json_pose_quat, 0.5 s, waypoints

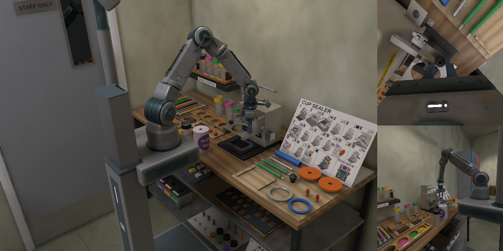R 529 -71 909, -2 1 -100, -71 -70 1, 26. Base. Camera -618 -1255 1785, 49 75 -46, 82 -57 -7
{"arm": {"position": [0.529, -0.071, 0.909], "rotation": [0.001, -0.922, 0.386, 0.009], "gripper": 0.026}, "base": [0.000, 0.000, 0.000]}

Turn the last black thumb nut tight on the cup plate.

{"arm": {"position": [0.530, -0.072, 0.911], "rotation": [-0.002, -0.593, 0.805, 0.002], "gripper": 0.022}}
